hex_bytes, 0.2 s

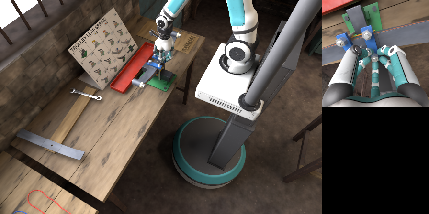R 17 905 905, 0 100 0, 99 0 -12, 24, tips 0 -20 146, 20 -6 146, 11 15 147, -12 16 147, -19 -6 147. Base. Camera 1923, 0 85 53, 100 0 0

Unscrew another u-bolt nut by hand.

7FD8018017FA8007D4E7580082A80D7DC80980E7F47F68018237D480282D816802800800800
